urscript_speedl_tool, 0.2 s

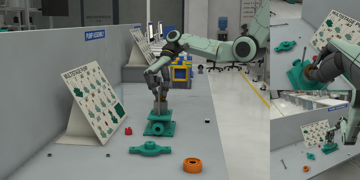R 100 297 1380, 13 94 -31, -93 1 -38, 3, tips 20 41 149, 21 71 151, 8 54 76, -13 52 67. Base. Camera 448, 0 20 98, 100 1 0

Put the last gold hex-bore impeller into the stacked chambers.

speedl(in_tool([0.000, 0.000, 0.000, 0.00, 0.00, 0.00]), a=5)
rq_move(243)
set_thumb([-0.001, -0.014, 0.002])
set_index([-0.002, 0.021, 0.004])
set_middle([0.000, 0.000, 0.000])
set_ring([0.000, 0.000, 0.000])
set_base([0.000, 0.000, 0.00])
